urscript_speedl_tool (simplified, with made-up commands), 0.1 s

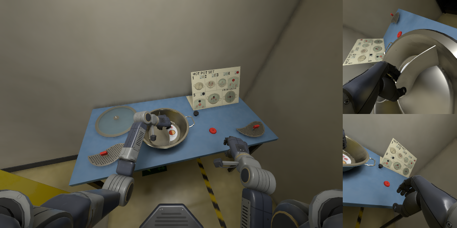R 272 548 279, 7 94 34, 18 -34 92, 30, tips 15 24 125, 21 70 125, 4 69 125, -12 70 122, -28 72 109. L -49 644 472, -10 94 32, -95 0 -30, 21, tips 16 -30 124, 21 -67 125, 5 -64 125, -13 -62 122, -27 -66 109. Base. Head 0 47. Camera 1490, 0 73 68, 100 0 0

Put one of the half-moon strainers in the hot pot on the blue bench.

right: speedl(in_tool([0.000, 0.000, 0.000, 0.00, 0.00, 0.00]), a=5)
right: rq_move(175)
right: set_thumb([0.000, 0.000, 0.000])
right: set_index([0.000, 0.000, 0.000])
right: set_middle([0.000, 0.000, 0.000])
right: set_ring([0.000, 0.000, 0.000])
right: set_little([0.000, 0.000, 0.000])
left: speedl(in_tool([-0.047, 0.008, -0.124, -0.01, 0.00, -0.04]), a=5)
left: rq_move(184)
left: set_thumb([0.000, 0.000, 0.000])
left: set_index([0.000, 0.000, 0.000])
left: set_middle([0.000, 0.000, 0.000])
left: set_ring([-0.001, -0.022, -0.003])
left: set_little([-0.001, -0.020, 0.001])
set_base([0.000, 0.000, 0.00])
set_head([0.00, 0.00])
